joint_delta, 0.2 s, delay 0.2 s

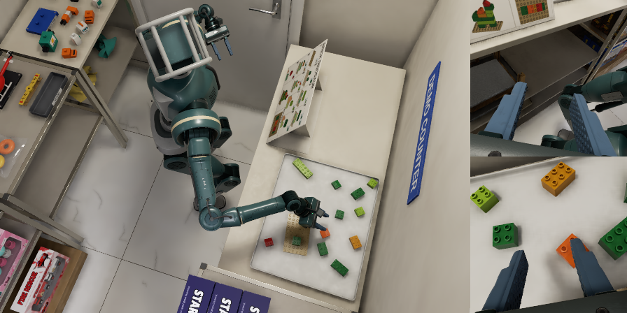R joints -14 70 7 100 -140 51 44, 471 -570 75, 61 -31 -72, -44 -90 1, 45. L joints -44 31 45 137 -68 87 -68, 220 249 144, 23 -85 -47, -97 -26 0, 46. Torso joints 383. Base. Camera 130 -948 1741, 3 40 -92, 98 -18 -5

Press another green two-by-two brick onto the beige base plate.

R785375310398403567474500 L499499498499499500497500 T501 B500500500
